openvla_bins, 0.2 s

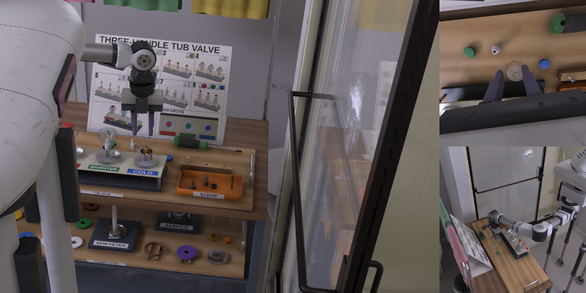R -216 -45 1529, -7 85 51, 100 3 8, 33. Base. Camera 1700, 7 -85 -52

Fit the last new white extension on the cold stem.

113 123 145 128 128 128 76 128 128 128
